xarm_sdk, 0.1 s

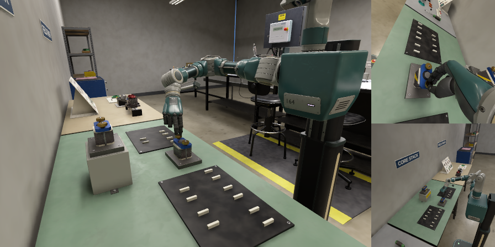R 449 -260 104, -1 -1 -100, 42 91 -1, 6, tips 15 37 124, 23 57 125, 6 57 125, -10 40 66, -22 39 60. Base. Camera 780 460 390, -43 -85 -31, -89 46 -3
arm.set_servo_cartesian([448.6, -260.2, 104.0, -179.2, -0.5, 154.9])
arm.set_gripper_position(51)
arm.move_thumb(14.6, 36.7, 124.4)
arm.move_index(23.3, 57.3, 125.3)
arm.move_middle(6.3, 57.5, 125.3)
arm.move_ring(-10.0, 40.0, 66.1)
arm.move_little(-21.5, 39.1, 59.7)
base.move(0.0, 0.0, 0.0)

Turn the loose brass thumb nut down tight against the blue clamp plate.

arm.set_servo_cartesian([449.8, -259.8, 103.1, -179.6, -1.0, 183.4])
arm.move_thumb(14.6, 36.5, 124.4)
arm.move_index(23.4, 57.5, 125.3)
arm.move_middle(6.3, 57.6, 125.7)
arm.move_ring(-10.0, 40.0, 65.4)
arm.move_little(-21.3, 39.1, 59.7)
base.move(0.0, -0.1, 0.0)
